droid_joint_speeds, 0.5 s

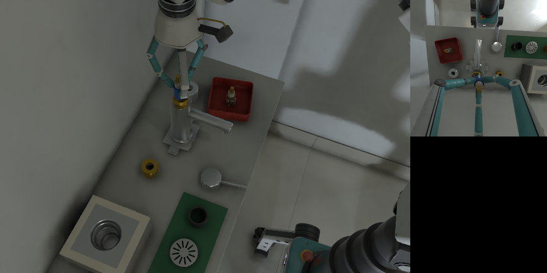R joints 116 36 -94 109 110 -93 12, 547 -98 213, -1 0 -100, 50 87 0, 19, tips 0 -14 198, 14 8 199, -15 9 199. Torso joints 313. Base. Camera 369 355 840, 13 -49 -86, -95 -31 4

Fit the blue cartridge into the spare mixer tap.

[-0.01, 0.01, 0.00, 0.00, 0.00, 0.00, 0.02, 0.97, 0.000, 0.000, 0.000, 0.000, 0.000, 0.000, 0.000, 0.000, 0.000, 0.000, 0.000, 0.000, 0.000]
